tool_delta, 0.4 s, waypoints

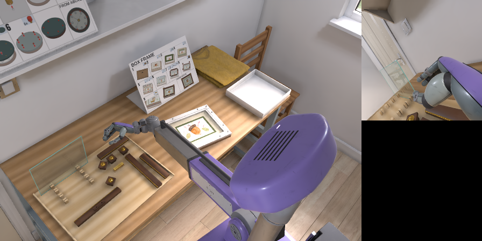R -267 1270 1036, -58 26 -78, -82 -24 52, 21, tips 15 28 122, 21 65 123, 4 64 123, -13 64 119, -28 67 108. Base. Camera 1390, 5 73 68, 100 -6 0

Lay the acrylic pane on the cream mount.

R503546565485528523497t500503499i499500500m500499500r500501500l500499500 B500500500
